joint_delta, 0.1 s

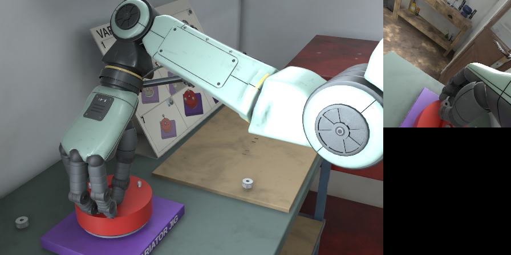R joints 10 27 78 38 -107 -88, 611 24 893, 0 0 -100, 2 100 0, 10, tips 19 41 148, 31 70 150, 8 71 149, -13 50 70. Torso joints 703. Camera 238 451 1278, 44 -79 -43, -88 -48 0

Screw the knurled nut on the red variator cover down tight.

R502487522500515536490t501513496i498493498m501495498r500501498
